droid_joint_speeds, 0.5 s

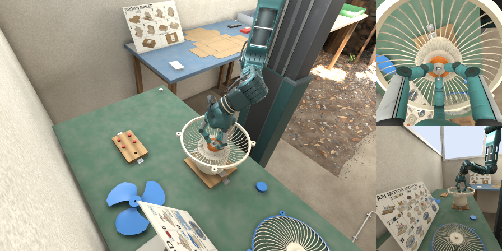R joints -43 -8 114 -41 -100 -103, 314 122 930, 1 1 -100, -73 68 0, 27, tips 0 -22 152, 18 11 152, -19 11 152. Torso joints 828. Base. Camera 680 481 1479, -41 -60 -69, -85 52 5

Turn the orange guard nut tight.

[0.13, -0.24, 0.31, 0.37, 0.76, -1.13, 0.80, 0.000, 0.000, 0.000, -0.001, 0.000, 0.002, 0.000, 0.000, 0.000, 0.001, 0.000, 0.000, 0.000]
